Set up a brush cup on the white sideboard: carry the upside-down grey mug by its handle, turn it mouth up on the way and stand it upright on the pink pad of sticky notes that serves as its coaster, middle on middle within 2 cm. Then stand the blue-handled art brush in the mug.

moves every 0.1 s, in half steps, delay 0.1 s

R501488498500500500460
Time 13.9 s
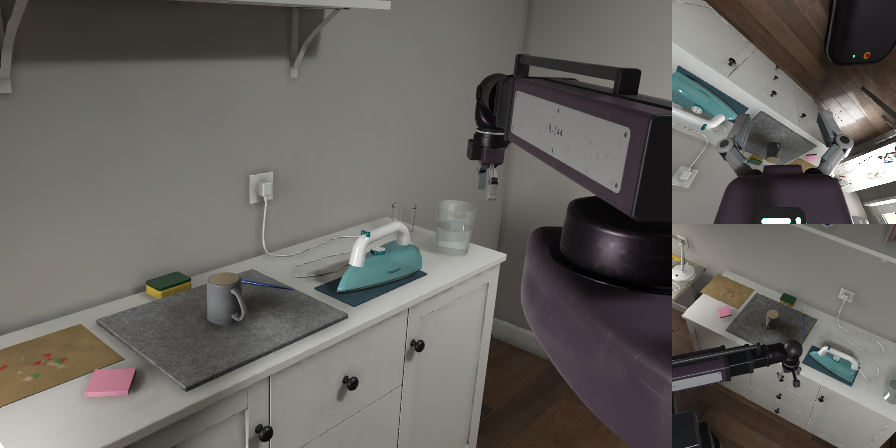C520 R578586535500600500502500400070e579536505

R493488503499498497460
R480488508499496490460
R463488516499496483460
R452486521500494478468
R442484526501492477500
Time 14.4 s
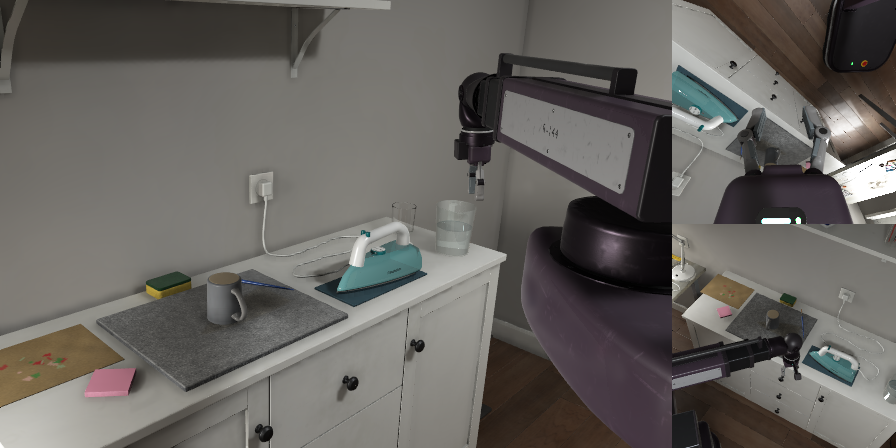C520 R572586538509600499505499400035e573536507

R432480527503492473500
R422476528505492470500
R415472528506492468500
R407470525508490469500
R399466522511490469500
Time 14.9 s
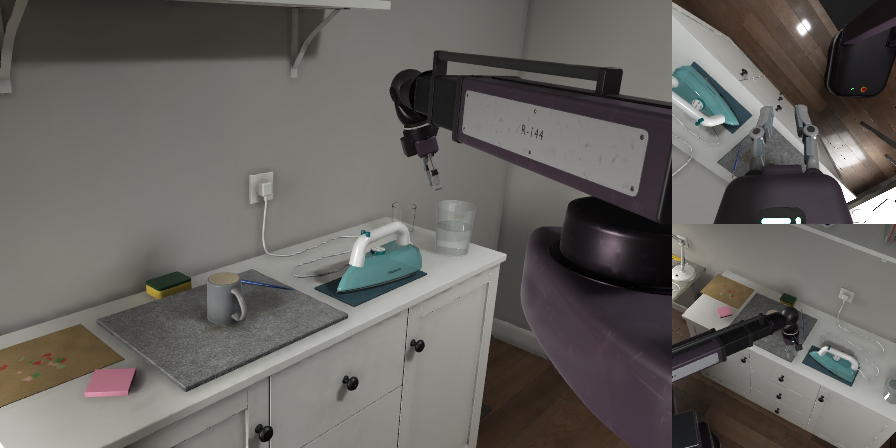C520 R552583546536593504513500401024e546536514

R391462520515490469500
R384458517518490469500
R379454509520490470500
R374452503521488471500
R368448497525488473500
